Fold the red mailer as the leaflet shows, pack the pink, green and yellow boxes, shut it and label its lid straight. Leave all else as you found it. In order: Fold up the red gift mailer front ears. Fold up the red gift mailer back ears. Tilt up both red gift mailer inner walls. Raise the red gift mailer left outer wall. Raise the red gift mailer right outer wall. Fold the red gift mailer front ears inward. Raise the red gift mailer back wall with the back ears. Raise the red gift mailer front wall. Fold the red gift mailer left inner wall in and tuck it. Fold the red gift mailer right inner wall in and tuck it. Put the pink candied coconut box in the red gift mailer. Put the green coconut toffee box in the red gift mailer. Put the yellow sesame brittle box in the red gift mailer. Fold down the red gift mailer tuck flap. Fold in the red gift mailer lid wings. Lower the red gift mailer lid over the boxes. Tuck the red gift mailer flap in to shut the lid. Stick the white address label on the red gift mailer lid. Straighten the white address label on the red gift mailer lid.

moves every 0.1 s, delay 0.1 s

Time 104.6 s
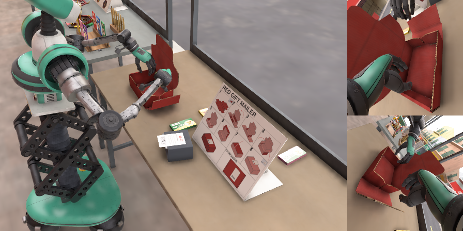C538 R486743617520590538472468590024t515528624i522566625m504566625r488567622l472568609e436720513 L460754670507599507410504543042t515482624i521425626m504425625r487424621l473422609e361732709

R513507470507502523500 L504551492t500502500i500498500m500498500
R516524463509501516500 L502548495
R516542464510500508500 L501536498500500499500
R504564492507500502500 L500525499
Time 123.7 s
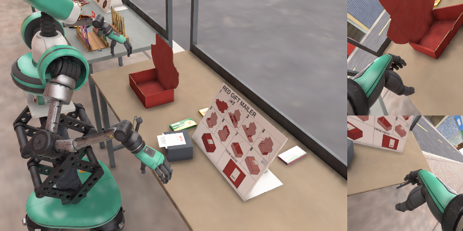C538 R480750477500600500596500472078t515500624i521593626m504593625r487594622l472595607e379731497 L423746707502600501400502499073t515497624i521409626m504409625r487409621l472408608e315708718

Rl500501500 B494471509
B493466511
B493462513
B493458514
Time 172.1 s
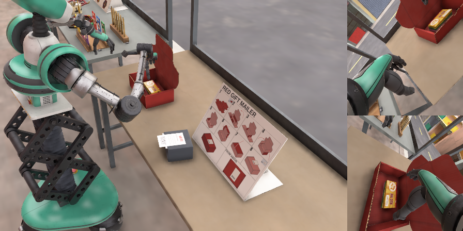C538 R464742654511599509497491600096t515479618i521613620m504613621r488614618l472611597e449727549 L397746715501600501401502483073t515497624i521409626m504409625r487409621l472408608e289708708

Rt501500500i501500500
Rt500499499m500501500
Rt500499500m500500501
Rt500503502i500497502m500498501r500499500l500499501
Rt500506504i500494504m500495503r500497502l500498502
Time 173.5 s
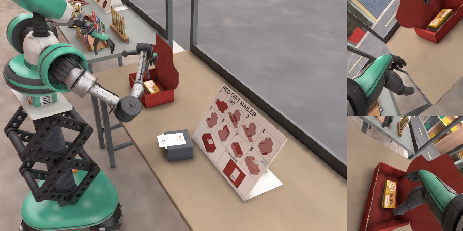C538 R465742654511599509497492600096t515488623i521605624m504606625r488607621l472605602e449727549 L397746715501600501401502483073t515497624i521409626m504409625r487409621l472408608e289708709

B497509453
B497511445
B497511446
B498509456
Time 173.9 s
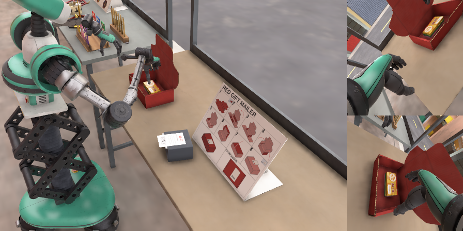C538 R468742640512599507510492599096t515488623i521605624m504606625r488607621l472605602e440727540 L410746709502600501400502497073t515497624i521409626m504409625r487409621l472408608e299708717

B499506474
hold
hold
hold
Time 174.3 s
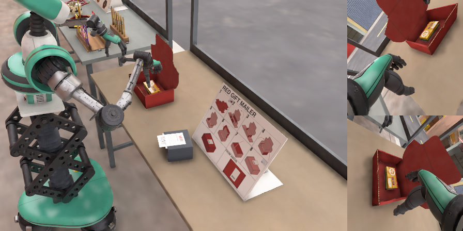C538 R469742634513599506516492598096t515488623i521605624m504606625r488607621l472605602e433727534 L415746707502600501400501503073t515497624i521409626m504409625r487409621l472408608e308708722

hold
hold
hold
hold
hold
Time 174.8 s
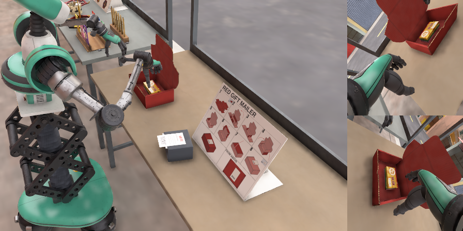C538 R469742634513599506516492598096t515488623i521605624m504606625r488607621l472605602e433727534 L415746707502600501400502503073t515497624i521409626m504409625r487409621l472408608e307708722

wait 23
R500499501500501500500t500503501i500497501m500496500r500497500l500498501 L501499500499499500500i500499500r500501500l500501500
R500495505502505499500 L506497502496497499500t500498500r500502500
R500490509504510498500t500506501i500494501m500498500r500497500 L512494504492493497500t500494500i500502500m500502500r500503500l500501500
R500488512505513498500t500504501i500497501r500495500l500498501 L515492506489491496500t500497500i500503500m500504500
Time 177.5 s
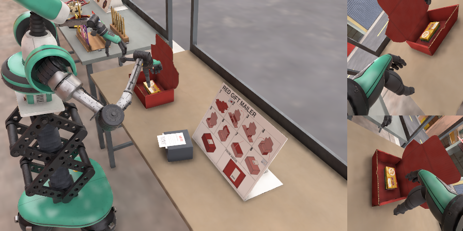C538 R469741634513599507519491598096t515489623i521603625m504604625r488604621l472603603e433728534 L416746707502600498400502501073t515497624i521409626m504409625r487410621l473412609e308709722

R500488512505513498500t500507502i500496501m500499500r500493500l500495503 L516492506488491496500t500496500m500505500r500503500l499499500
R501488512505513498500t500503500i500498500m500498500r500497500l500501500 L515493506489491497500i500503500
R501487512505513498500t500505500i500496500m500492500r500495500l500498501 L515493505489491497500t500497500i500503500m500504500r500504500l499500499
R501487512505513498500t500502499i500497499m500490500r500495500l500497502 L515492506489491496500i500503500
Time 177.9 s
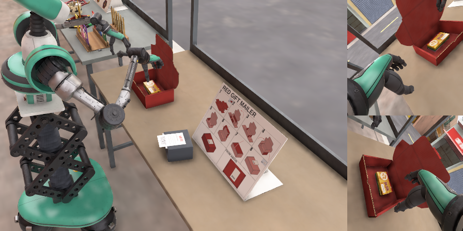C538 R470736639517598511536483592090t515496625i521598626m504602625r488598621l472600605e433729538 L423743709508598483401506488065t515492624i521412626m504414625r487413621l473413610e312714721

R500488512505513498500t500504500i500495500m500493500r500494500l500494503 L516492506489491496500t500497500i500503500m500504500r500504500l500502499
R500488513505513498500t500504500m500495500r500494500l500495502 L515493505489491496500i500504500l500502500
R500488513504513498500t500507500i500495500m500495500r500494500l500495502 L515493505489491496500t500496500m500503500r500503500l500503500
R500488512504513498500t500504500i500496500m500495500r500494500 L515493505489491496500i500504500m500502500
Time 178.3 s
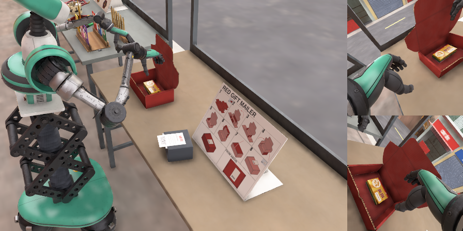C538 R470731645522596514552476582079t515500625i521593626m504593625r488592621l472595607e434731544 L429739710516594469404508475058t515490624i521416626m504418625r487417621l472415609e316719720

R500487512505514498500t500505500i500494500m500493500r500494500l500495502 L515493505489491497500t500496500i500501500r500504500l500503500
R500487512505514497500t500504500r500495500l500492501 L515493505489491497500t500499500i500501500m500502500r500502500
R501488512504513497500t500506500i500494500m500493500r500495500 L515493506489491496500t500499500i500501500m500501500r500504500l500503500
R501487513504513498500t500509500i500495500r500495500 L515493505489491496500t500494499i500504499m500502499l500503500
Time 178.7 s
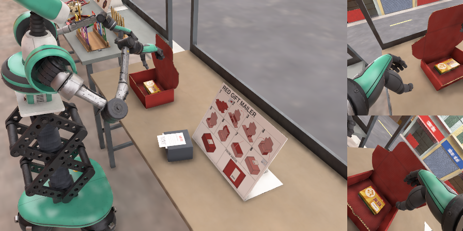C538 R470726649527595516564470570068t515505625i521588626m504587625r488586621l472590609e434731552 L435737712523588458407507463052t515486624i521419626m504420625r488420621l472418609e321723718

R501484513505512498500t500510500i500494500m500495500r500495500l500496500 L515493505489491496500t500496500i500505500m500505500r500504500l500504500
R503476511504510498500t500503500m500495500r500495500l500495500 L515493505489491497500t500496500i500505500
R506468509502508499500t500503500i500495500m500495500 L515493504489491497500t500497500i500502500m500501500r500503500l500503500
R508462507t500500499i500499500m500499500 L515493504489491496500t500499500i500502500m500502500
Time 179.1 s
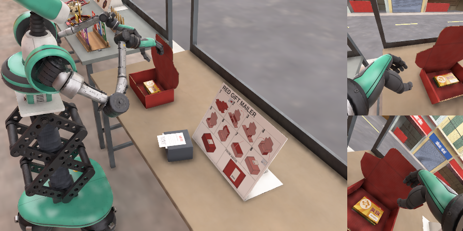C538 R472719655533593516576464555050t515515625i521581626m504580625r488579621l472581609e435730562 L443733714535578447414504449043t515482624i521423626m504424625r488424621l472422609e325726717

R511462507t500506499i500497499m500499499r500496500l500497500 L515494504489491496500t500499500i500502500m500501500r500504500l500503500
R527467513501500499500t500503500i500495500m500495500r500496500l500495500 L515493505490490496500t500495500i500504500m500503500r500503500
R541475519t500504500m500495500r500496500 L514493504490491497500t500497500m500503500
R533486514t500503500i500496500 L509496502493494498500t500496500m500501500
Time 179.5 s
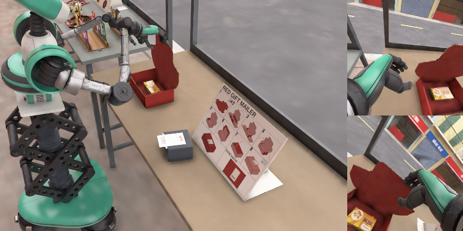C538 R478704659534593516577463551044t515518624i521577625m504577625r488575621l472577609e439721571 L449730715545567441421499438039t515480624i521426625m504426625r488428621l472425609e330729715

R513495506i500499500m499500500 L504499501t499500500i500501500m500502500
Rt500508499i500496499m500499499 Lt500497500i500502500m500501500
Rt500499500i500499500m499500500 Lt500501500i500501500
R500500499500500500500t500503500i500497500m500498500
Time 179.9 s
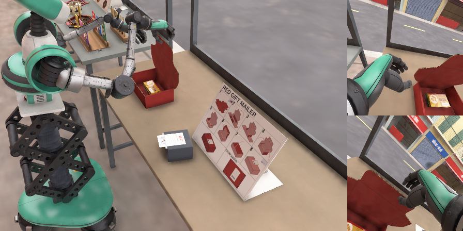C538 R486701663534593516577463551038t516521624i521574625m504573625r488573621l472574609e440717575 L452729716550562439425496434034t515477624i521428625m504428625r488428621l472426609e331730714

R501500500t499497501i500500501m500499501 Li500499500
R501506501t500499500m501500500r500496500l500497500e501500497
R502515502t500506499i500497499m500499499
R501520500t500502500i500496500m500498500r500499500
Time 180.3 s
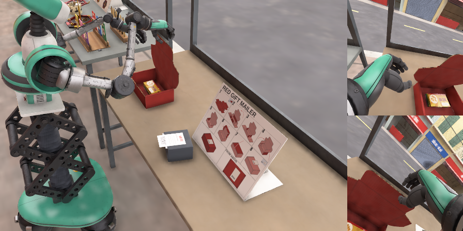C538 R486702663534593516577463551035t515522624i521572626m504572625r488572621l472574609e440717574 L452729716550562439425496434034t515478624i521429625m504428625r488428621l472426609e331730714

R499516499t500503501i500494500m500496501r500496500l500496500
R495510498t500502501m500491501r500496500l500495500
R493505497t500503500i500494500m500495500l500495500
R493502497t500505500i500494500m500494500r500496500l501495500
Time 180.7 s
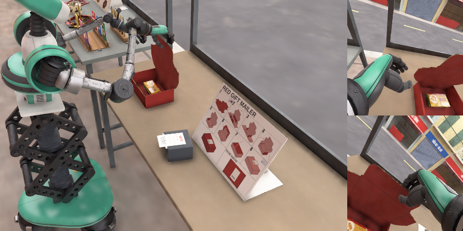C538 R486708662534593516577463551027t515526625i521566626m504568626r488567621l472569609e439720572 L452729716550562439425496434034t515478624i521429625m504428625r488428621l472426609e331730714

Rt500505500i500494500m500494500r500496500l501494500
Ri500494500r500496500l500495500
Rt500505500i500493500m500494500r500496500l500495500
Rt499505500i500493500m500494500r500496500l500495500
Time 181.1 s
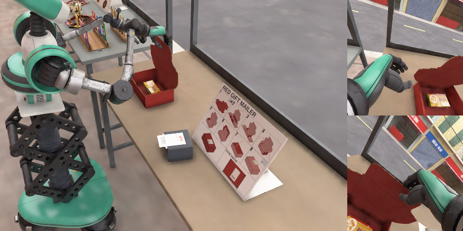C538 R484709662534593516577463551015t515531625i521560626m504561626r488563621l473563609e439721571 L452729716550562439425496434034t515478624i521429625m504428625r488428621l472426609e331730714

Rt499505500i500493500m500494500r500496500l500495500
Rt500505500i500494499m500494499r500496500l500495500
Rt500505500i500496499m500495499r500496500l500495500
R498501498501500498500t501506498i499494498m500498499r500493500l500493500
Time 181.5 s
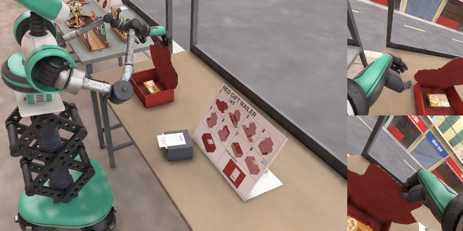C538 R484709662534593516577463551003t515536625i521553626m504553626r488558621l472556609e439721571 L452729716550562439425496434034t515478624i521429625m504428625r488428621l472426609e331730714

R494502496502500496500t501514495i499491497m500498499r500490500l500494500
R490505495504500491500t502521491i498486494m500496497
R488508494507500484500t502521491l501498499
R488512494510500479500t502522491i499485494m501495497r500497498l501498499
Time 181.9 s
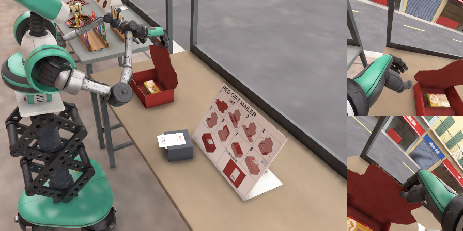C538 R482709661540590519575457550000t515538624i521552626m504551625r488549622l472550610e438724568 L452729716550562439425496434034t515478624i521429625m504428625r488428621l472426609e331730714

R491516495512500476500m501495498r501496498l502498499
R496521497512500474500t502521492
R500526499513500472500r501497499e480524469
R502530501513500472500e479522475
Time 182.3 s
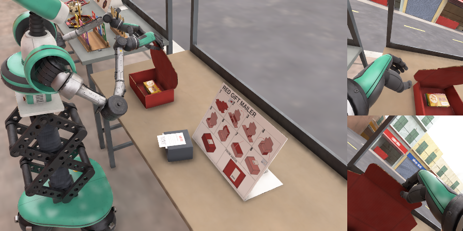C538 R479711659566568531555427541000t516539624i523552626m504551624r488549622l472550609e432734556 L451729715550562439425497435034t515478624i521429625m504428625r488428621l472426609e331730714

R503532501513500472500l499499500e478520483
R504533502512500474500e481516492
R504533502511499475500e488510500
R505531503510499478500e496504507
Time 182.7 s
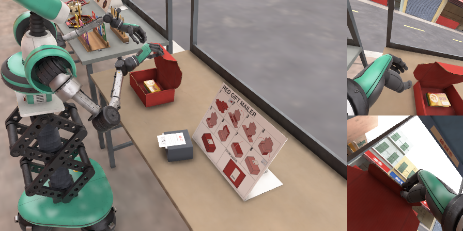C538 R480720659586531539523406525000t516539624i524553626m504551625r488549622l472549609e424742549 L452729716550562439425497434034t515478624i521429625m504428625r488428621l472426609e331730714

R507528504507499483500e500501512
R507521504504499490500
R504513503502500496500
hold
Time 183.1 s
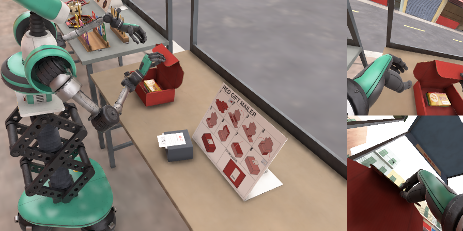C538 R482729660591504542498401514000t516538625i524553626m504551625r488548621l472549609e423742553 L452729716550562440425497434034t515478624i521429625m504428625r488428621l472426609e331730714

R500505501499500501500
hold
hold
R496493499495500509500t501517493i497488495m500496498r500499500l501500500
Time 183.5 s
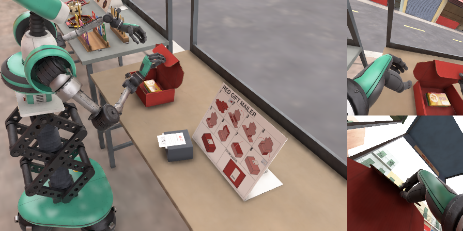C538 R482729661591502542496401513000t516538625i524553627m504551625r488548622l472549609e424742553 L452729716550562440425497434034t515478624i521429625m504428625r488428621l472426609e331730714

R491481496492500516500t500506498i499496498m500499499r500499500l501500500
R489472495490500521500t500499500i500501500m500501500r500501500l500501500
R490470495489500522500e500500494 L500499500
R487473494489500522500t500499500i500502501m500502501r500502500l499502500e505496499
